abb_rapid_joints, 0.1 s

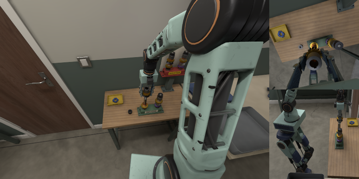R joints -7 21 7 110 -3 50 3, 466 102 231, 0 0 -100, 24 -97 0, 56. Torso joints 413. Base. Camera 0 142 750, 69 6 -72, 9 -100 0
MoveAbsJ [-7.2,20.7,7.2,109.9,-3.4,49.5,2.5], vmax, fine, tool0;
g_MoveTo 55.8;
Set_torso [412.5];
Set_base [0.0,0.0,0.0];

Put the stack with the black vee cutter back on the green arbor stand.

MoveAbsJ [-7.3,21.6,7.1,110.5,-3.5,48.0,2.6], vmax, fine, tool0;
g_MoveTo 46.6;
Set_base [-0.1,-0.1,0.0];
